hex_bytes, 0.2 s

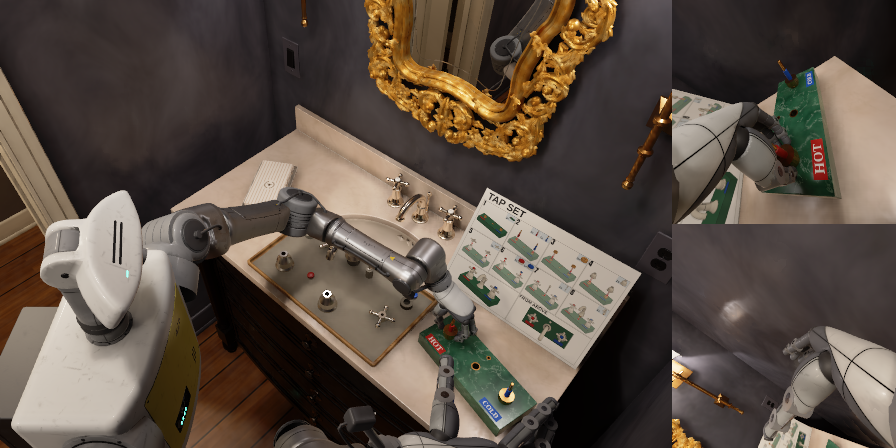R 182 601 289, 50 13 85, 86 3 -51, 104, tips 9 -10 133, 25 112 135, 7 113 135, -11 113 131. L 284 1216 736, -2 100 1, -84 -2 55, 34, tips 15 -27 134, 26 -77 135, 7 -77 135, -11 -45 64. Base. Camera 1288, 0 74 67, 100 1 0

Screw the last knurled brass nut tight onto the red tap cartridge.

8008008008008008000008008008008008008008008008008008008008027FD7F68027FD2D9B4A80B7D780080081A8007FF82A80080080D865800800800
